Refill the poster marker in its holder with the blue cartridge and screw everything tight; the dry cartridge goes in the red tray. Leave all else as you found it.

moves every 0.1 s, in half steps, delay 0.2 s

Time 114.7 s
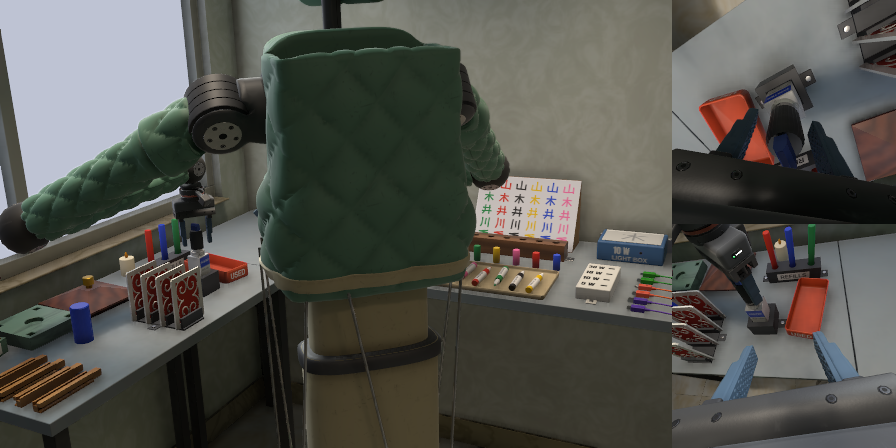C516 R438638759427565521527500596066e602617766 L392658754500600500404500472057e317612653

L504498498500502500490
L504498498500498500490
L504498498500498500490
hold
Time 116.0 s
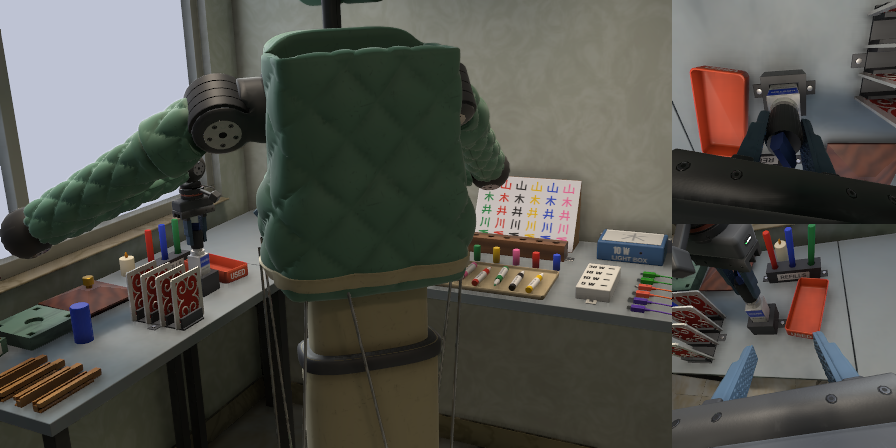C516 R438638759427565521527500596066e602617766 L392658754500600500446500416035e320618652

L502496499500388500500e524540500
L502496499500386500500
L501496497501390502500
L504496498501410502500
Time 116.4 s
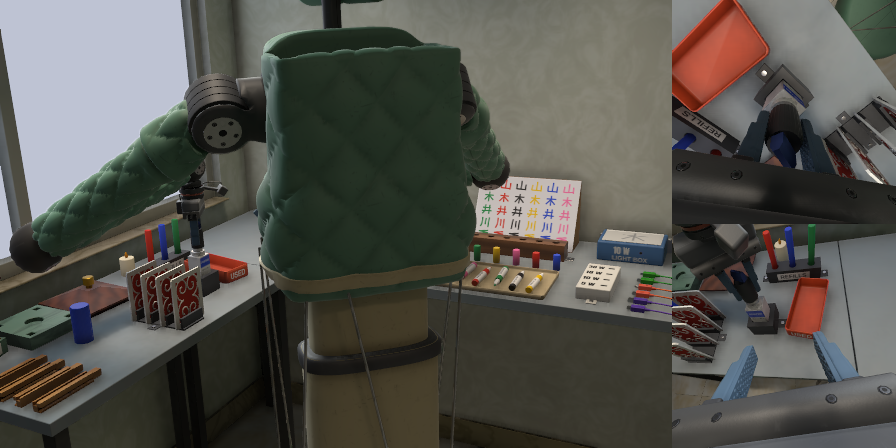C516 R438638759427565521527500596066e602617766 L392657755501600500514500401035e323624651

L504494498500434500500
L504492498500462500500
L502486499
L502482499
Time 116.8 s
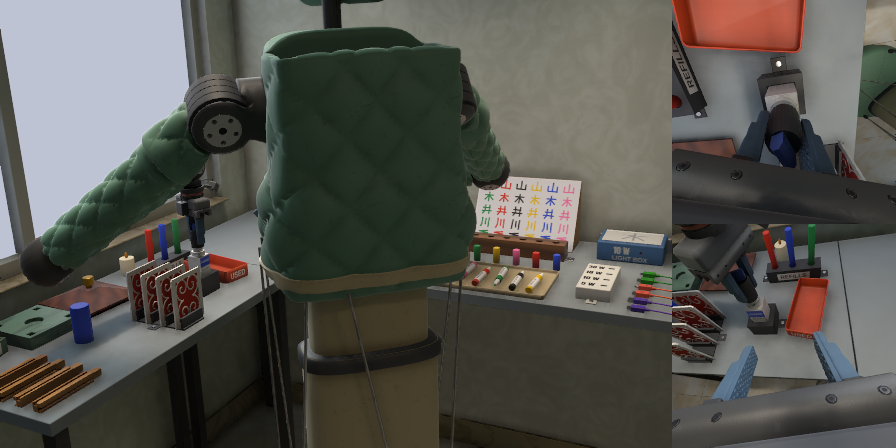C516 R438638759427565521527500596066e602617766 L392657754501600500569500427035e329632649

L502482499
L501488497
L503492496
hold
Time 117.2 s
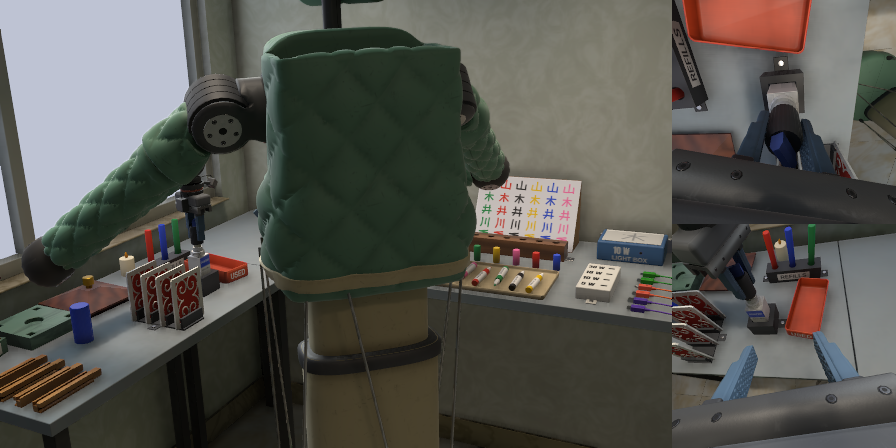C516 R438638760427565521527500596066e602617766 L392654754500600500569500428035e329632650

hold
L502486499
L499474498500502500500
L489460490500504500500
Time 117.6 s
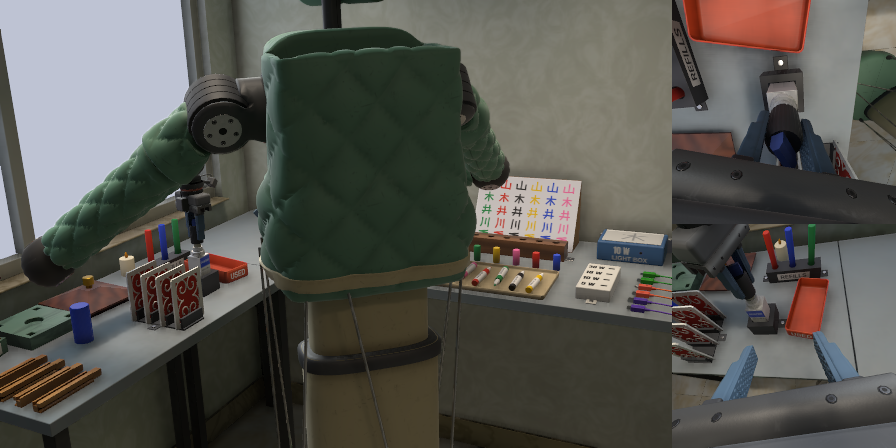C516 R438638759427565521527500596066e602617766 L392653754500600500569500428035e329632650

L473456475500506500500e474466488
L446468455498506501500
R500498496 L423484439
R493500494 L413494432500502500500
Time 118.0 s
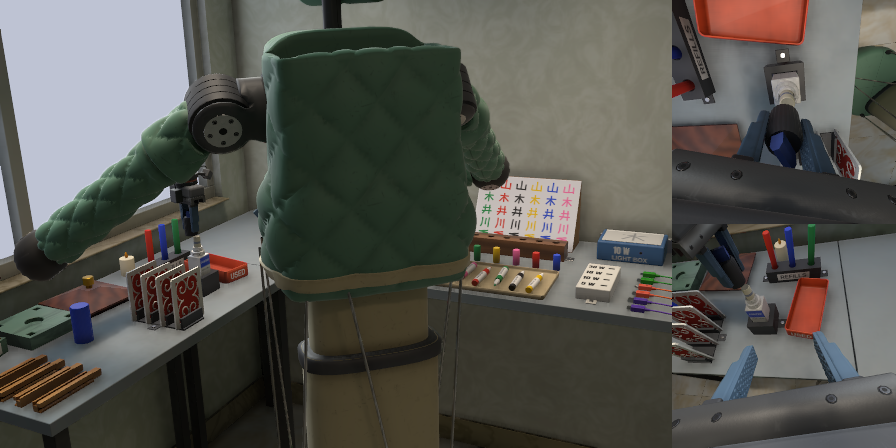C516 R438638760427565520527500596066e602617766 L385646750500600500566500425035e323624645

R481502493500500500494e477514502 L414496434500504500500
R464506493 L414496434
R445512490500500500488 L417496435500502500500
R423516487 L424494441500502500500
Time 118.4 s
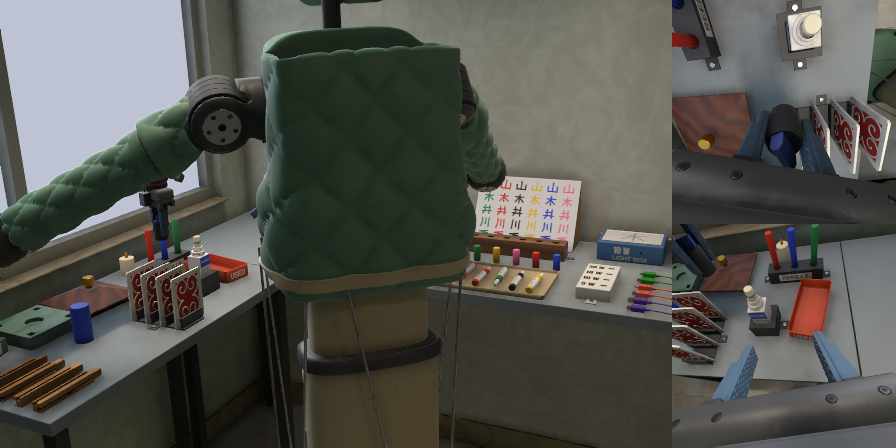C516 R433639758427565520527500596060e597619767 L367646736500600500565500424035e312607623

R411518484500500500493 L437494450500502500500
R406518482e396534504 L455496466
R408518483501500502496e397534497 L474496477
R419518483e408528497 L490494487
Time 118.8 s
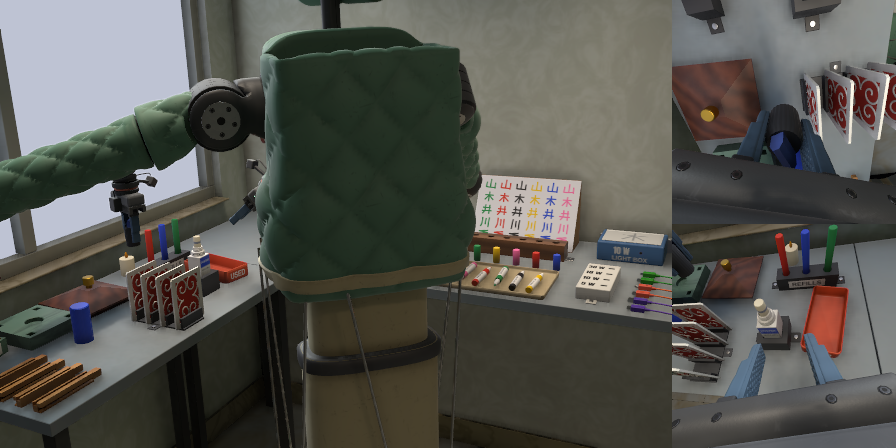C516 R415643756427565520527500596047e578625769 L353645726500600500563500423035e306583609

R436512486e424516498
R455508488e442512498
R475502494e464506499
R492500497
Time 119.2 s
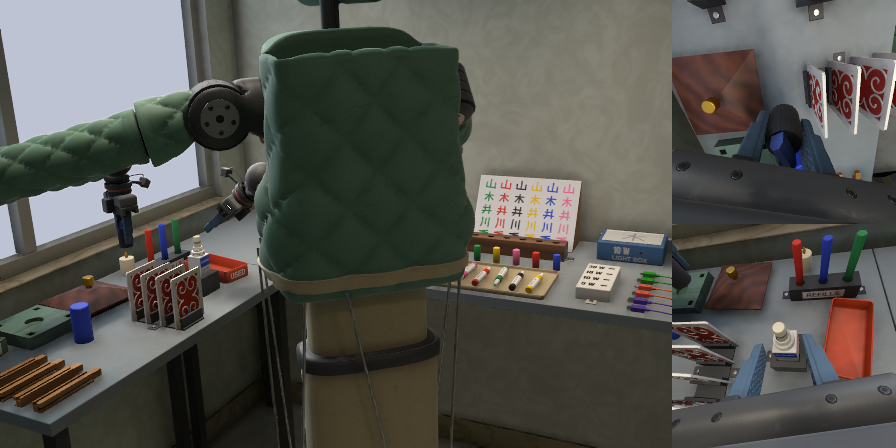C516 R401647753427565520527500596043e565629768 L351645725500600500564500423035e305579607

R498496496
hold
hold
R497504499 L501498497500502500500
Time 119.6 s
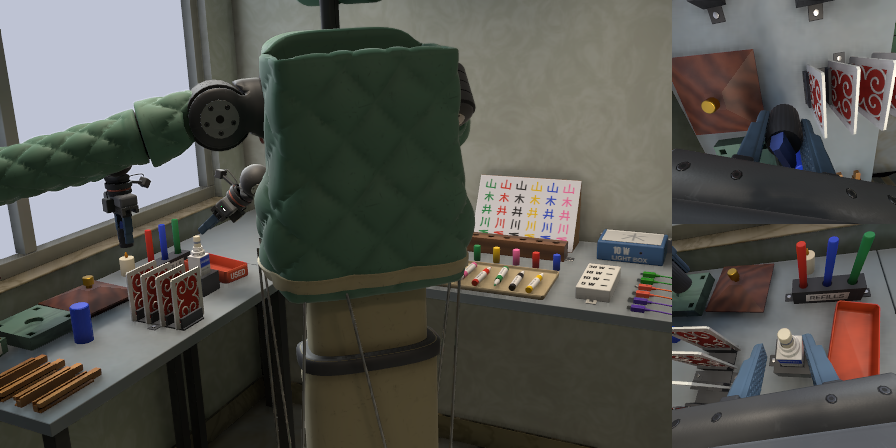C516 R398647753427565520527500596043e561630768 L351645724500600500564500423035e305579607

R492510502
R484520503
R478526506
R478530506
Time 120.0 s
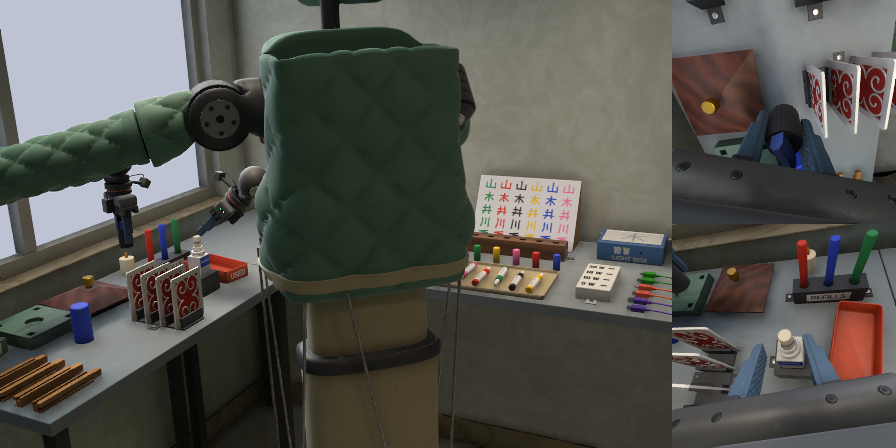C516 R396650753427565520527500596043e559631767 L351645724501600500563500422035e305579607

R478528506
R482520504
R490512502
R497504499
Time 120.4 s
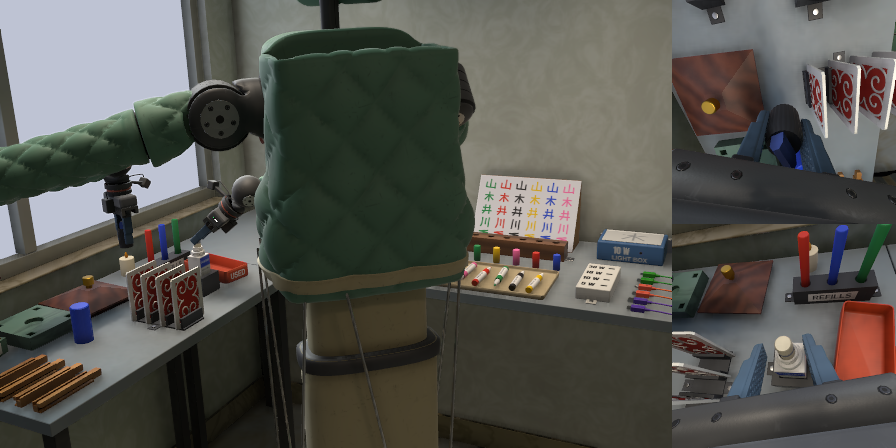C516 R391656755427565520527500596043e555633766 L351645724501600500563500422035e305579607

hold
hold
R502498499500500500472
hold
hold
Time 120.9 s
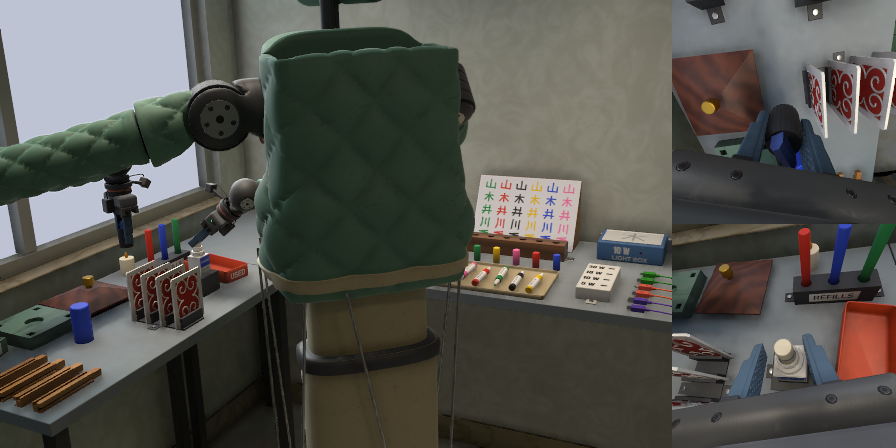C516 R390657755427565520527500596043e554633766 L351645724501600500563500422035e305579607

hold
R504494498
R504486498
R504474498e488494503
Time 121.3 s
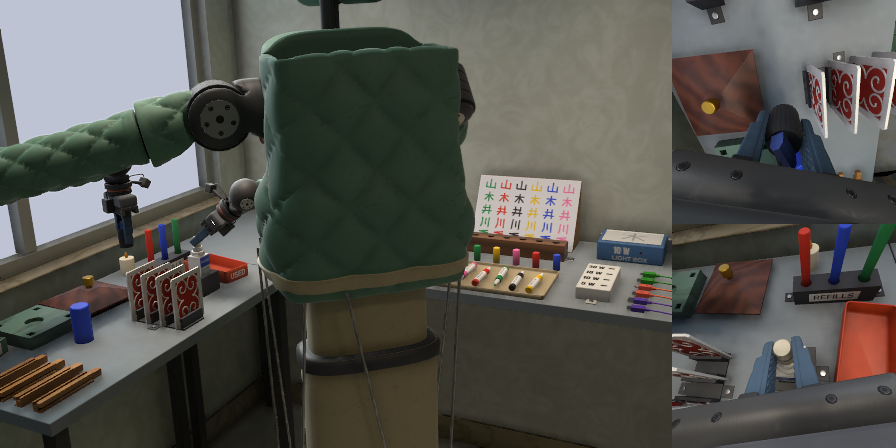C516 R390657755427565520527500596019e554633766 L351645724501600500563500422035e305579607

R502454499e487486510
R503436496e482474519
R503424496e481466525
R502420499e481464525
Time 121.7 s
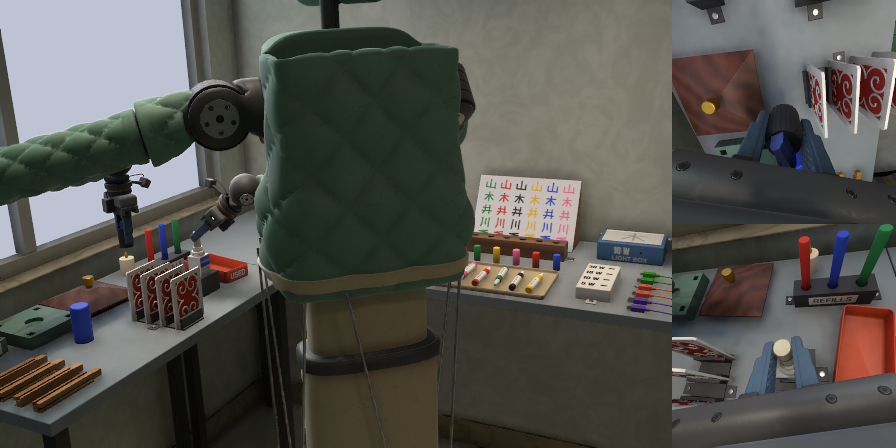C516 R390652755427565520527500596019e554632767 L351645724501600500563500422035e305579607

R502418499e478462524
R502418499e478460524
R503422507498502496500e474454525
R504426518496506491500e469448528
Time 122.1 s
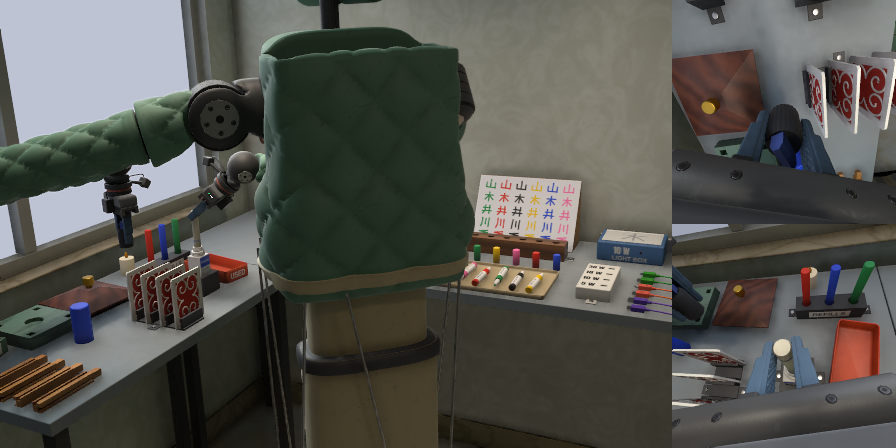C516 R390634755427565520527500596019e550623773 L351645724501600500563499422035e305579607

R504446538490510483500e465446529
R504468551485512476500e462446527
R505486557481514474500e463454520
R506494561480514472500e461460516
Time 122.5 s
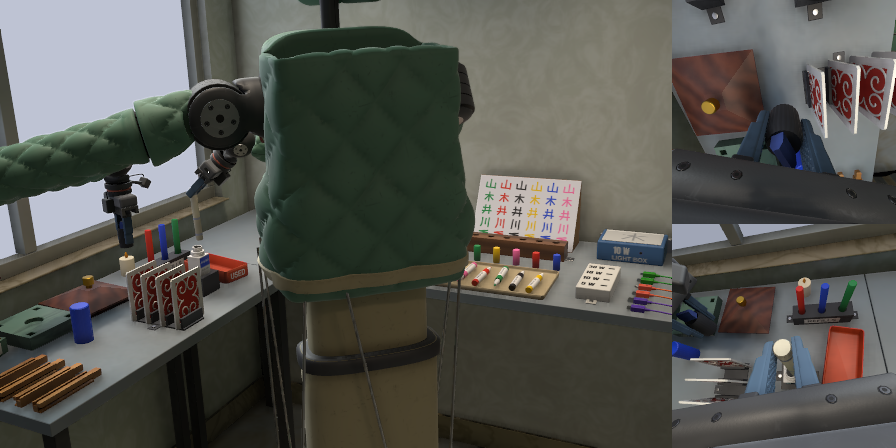C516 R390622761434572520532503595019e545612779 L351645724501600500563500422035e305579607

R508504560478514473500e463468511
R506508559479514474500
R505522557479514474500
R507538557480512476500
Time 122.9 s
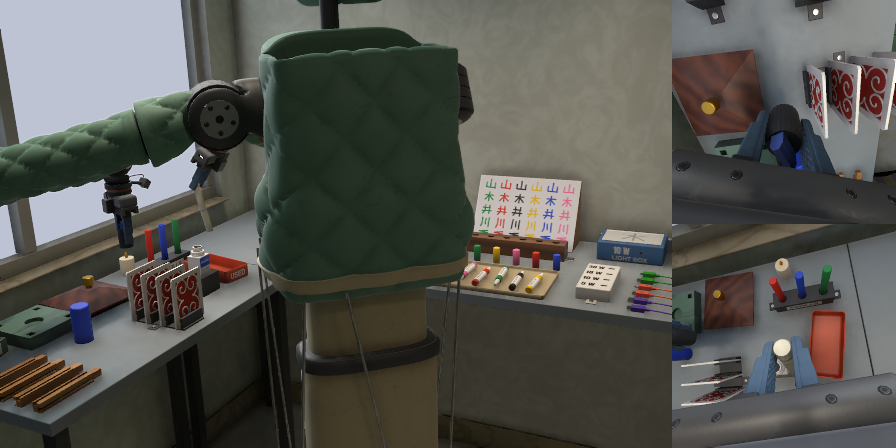C516 R391622774452587513543510590019e539604782 L351645725501600500563499422034e305579607

R506556559478512477500
R505572557476512478500
R506582555479512479500
R506582550480510481500
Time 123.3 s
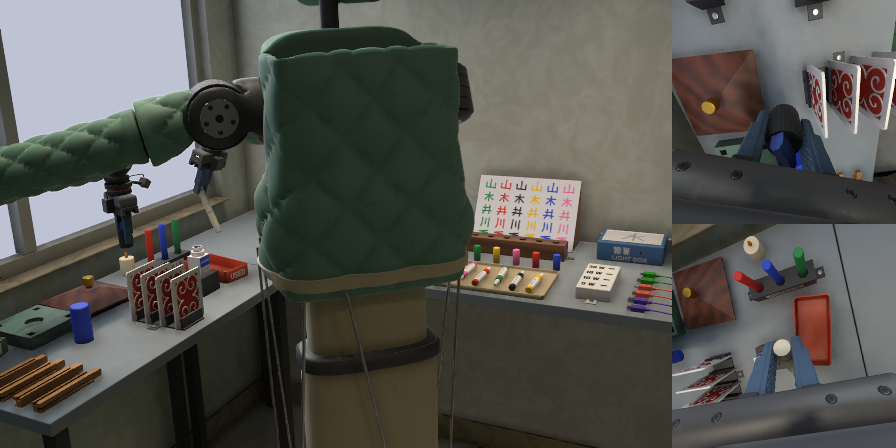C516 R391630785467594504551515584019e534603782 L351645724501600500563500422034e305579607

R504576538484508485500
R505566524489506490500
R503548512493504494500
R503528507496502497500
